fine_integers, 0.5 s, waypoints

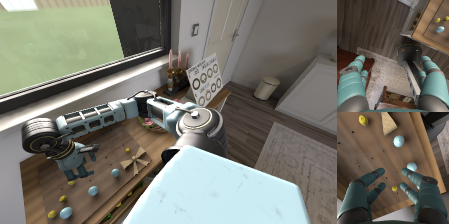R 440 -103 111, -1 -1 -100, -61 79 0, 33, tips 19 -24 131, 19 24 131, -19 24 131, -19 -24 131. L 346 307 282, 0 0 -100, 0 -100 0, 112, tips 19 66 131, 19 -66 131, -19 -66 131, -19 66 131. Base. Head -67 45. Camera 85 -74 581, 27 -65 -71, -92 -39 0
43968,-10258,11080,10154,-29616,117,3257,1886,-2431,13116,1857,2446,13106,-1857,2377,13090,-1857,-2414,13114,34563,30676,28235,-31399,-8,22,11170,1856,6610,13104,1857,-6608,13104,-1857,-6608,13104,-1857,6614,13101,0,0,0,-11685,7898

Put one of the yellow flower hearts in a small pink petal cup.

49405,7709,7537,13090,-28562,-5,3262,1885,-2433,13072,1857,2484,13062,-1857,2370,13095,-1857,-2454,13070,34548,30758,28202,-31409,-16,11,11170,1857,6610,13104,1857,-6608,13104,-1857,-6608,13104,-1857,6614,13101,-2,-6,1,-11683,7897
